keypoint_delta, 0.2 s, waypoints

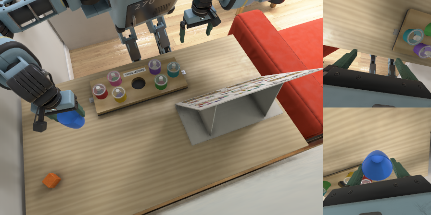R -320 590 238, -1 100 0, -98 -1 -22, 74. L 137 591 603, 0 100 1, -94 0 -33, 110. Base. Camera 732, -1 91 41, 100 1 0

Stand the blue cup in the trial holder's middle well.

R537491535490499506512501498 L499500500500500500501500499 B500500500
